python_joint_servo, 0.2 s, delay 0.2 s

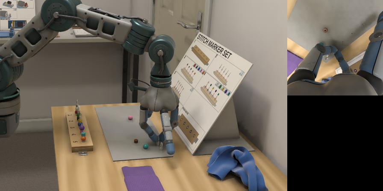R joints 64 -41 40 74 0 65 -21, 569 -336 30, 1 0 -100, 100 -3 1, 0, tips 0 -8 157, 126 0 136, 0 9 157, -126 0 136. Torso joints 467. Base. Camera 204 -1452 580, 26 90 -34, 97 -26 4
arm.servo_j([1.122, -0.715, 0.700, 1.292, -0.009, 1.143, -0.370])
arm.gripper.move(0.000)
arm.move_thumb(0.000, -0.008, 0.157)
arm.move_index(0.126, 0.000, 0.136)
arm.move_middle(0.000, 0.009, 0.157)
arm.move_ring(-0.126, 0.000, 0.136)
torso.move(0.467)
base.move(0.000, 0.000, 0.000)

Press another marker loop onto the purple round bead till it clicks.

arm.servo_j([1.216, -0.832, 0.495, 1.528, -0.008, 1.113, -0.348])
arm.move_thumb(0.000, -0.008, 0.156)
arm.move_middle(0.000, 0.007, 0.156)
